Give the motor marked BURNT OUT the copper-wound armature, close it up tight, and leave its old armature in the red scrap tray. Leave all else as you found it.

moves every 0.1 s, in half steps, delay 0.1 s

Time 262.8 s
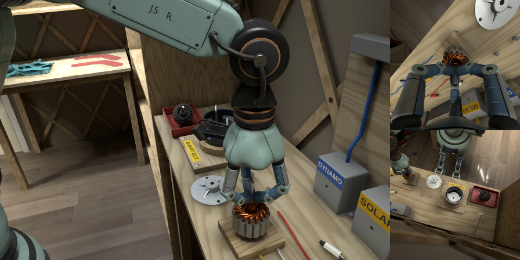C529 R518586343500600500582500557002t500491632i508504632m492505633e436493351

R500456502t500514489i481491483m520489481
R500448506500496500500t500514488i481490481m521488480
R497446516500486500500
R496448530500476500500
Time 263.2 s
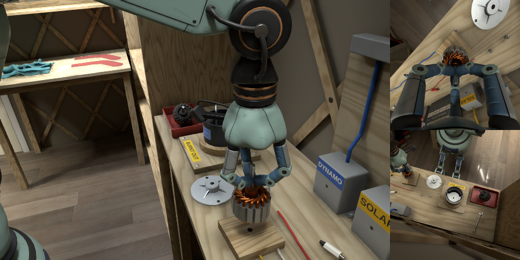C529 R518576345500600500580500560002t500491632i508504632m492505633e433491351

R495440548500462500500
R496432564500450500500
R493428578500442500500
R492434588500438500500
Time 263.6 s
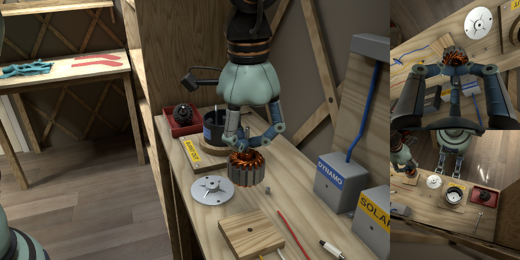C529 R517563358500600500555500584002t500491632i508504632m492505633e430490354

R492446596500436500500
R491460602502436500500
R491476604502438500500
R491486606500438500500
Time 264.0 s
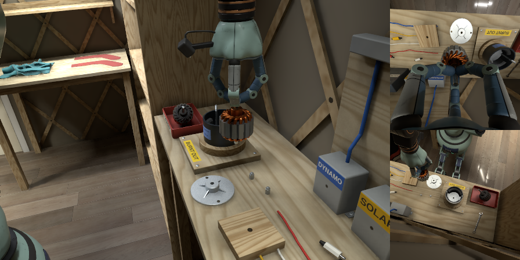C529 R516555380500600500509500600002t500491632i508504632m492505633e430491359

R491492606500440500500
R491494608502440500500i480491481
R491496604502442500500
R492496596502446500500
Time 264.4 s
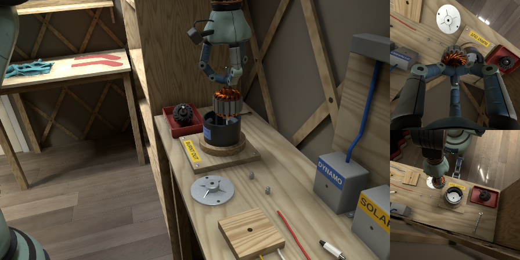C529 R514554403500600499464501593002t500491632i508504632m492505633e434494367

R493498584502452500500
R494502568502460500500
R495508546500466500500
R496516528500472500500
